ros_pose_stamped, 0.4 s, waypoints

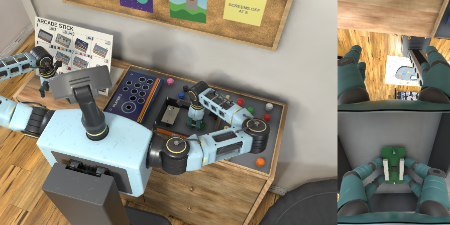R 423 -240 39, 1 0 -100, 99 -10 1, 37, tips 19 -27 130, 19 27 131, -19 27 131, -19 -26 130. L 331 356 160, 0 0 -100, 0 -100 0, 112, tips 19 66 131, 19 -66 131, -19 -66 131, -19 66 131. Base. Camera -392 -354 1227, 57 17 -81, 26 -96 -1
right_pose: {position: {x: 0.4226, y: -0.2397, z: 0.0388}, orientation: {x: 0.741, y: 0.671, z: 0.005, w: 0.005}}
right_gripper: {position: 0.0370}
right_thumb: {thumb_x: 0.0186, thumb_y: -0.0266, thumb_z: 0.1301}
right_index: {index_x: 0.0186, index_y: 0.0266, index_z: 0.1307}
right_middle: {middle_x: -0.0186, middle_y: 0.0269, middle_z: 0.1308}
right_ring: {ring_x: -0.0186, ring_y: -0.0260, ring_z: 0.1305}
left_pose: {position: {x: 0.3306, y: 0.3559, z: 0.1602}, orientation: {x: 1.000, y: 0.000, z: -0.001, w: 0.001}}
left_gripper: {position: 0.1117}
left_thumb: {thumb_x: 0.0186, thumb_y: 0.0661, thumb_z: 0.1311}
left_index: {index_x: 0.0186, index_y: -0.0661, index_z: 0.1310}
left_middle: {middle_x: -0.0186, middle_y: -0.0661, middle_z: 0.1310}
left_ring: {ring_x: -0.0186, ring_y: 0.0661, ring_z: 0.1310}
base: {forward: 0.0000, left: 0.0000, turn_left: 0.000}

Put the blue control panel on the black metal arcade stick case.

right_pose: {position: {x: 0.4228, y: -0.2397, z: 0.0390}, orientation: {x: 0.741, y: 0.671, z: 0.006, w: 0.005}}
right_gripper: {position: 0.0430}
right_thumb: {thumb_x: 0.0186, thumb_y: -0.0296, thumb_z: 0.1311}
right_index: {index_x: 0.0186, index_y: 0.0292, index_z: 0.1307}
right_middle: {middle_x: -0.0186, middle_y: 0.0295, middle_z: 0.1308}
right_ring: {ring_x: -0.0186, ring_y: -0.0296, ring_z: 0.1305}
left_pose: {position: {x: 0.3308, y: 0.3556, z: 0.1603}, orientation: {x: 1.000, y: 0.000, z: -0.001, w: 0.000}}
left_ring: {ring_x: -0.0186, ring_y: 0.0662, ring_z: 0.1310}
base: {forward: 0.0000, left: -0.0001, turn_left: 0.000}
